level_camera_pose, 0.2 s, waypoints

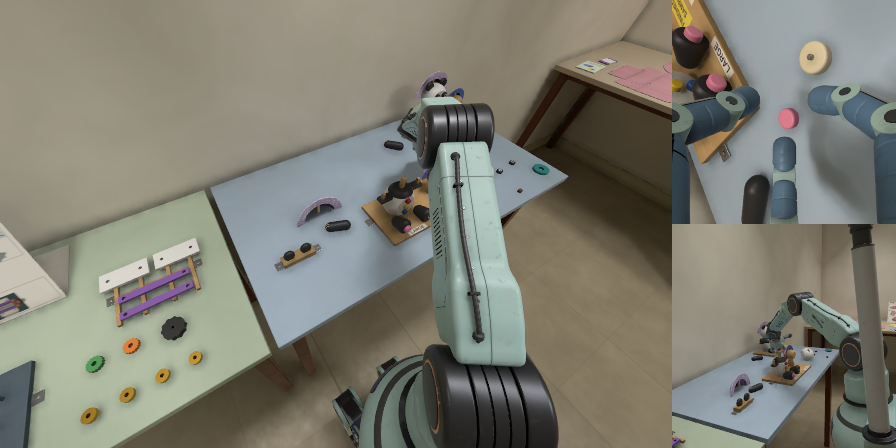R 355 596 811, 53 69 50, -50 73 -47, 38, tips 0 -27 147, 24 13 146, -23 14 146. Base. Head -31 52. Camera 675, 0 79 62, 100 0 0
R589649453553569550450573453038t500500500i500500500m500500500 B500500500 E500500

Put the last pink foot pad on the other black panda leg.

R590656457553562558459579454038m499501500
